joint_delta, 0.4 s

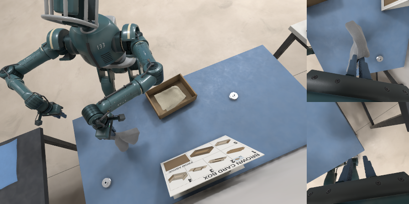R joints 87 54 -83 110 -90 95 51, 431 -231 932, 0 0 -100, 9 -100 0, 28. L joints 106 27 -90 74 98 -99 -41, 551 153 1050, 7 2 -100, 100 2 7, 8. Torso joints 347. Base. Camera 724 438 1776, -41 -12 -90, -5 99 -11

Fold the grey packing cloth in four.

R498500499500498498500500 L491471479396474526520499 T502 B500500500
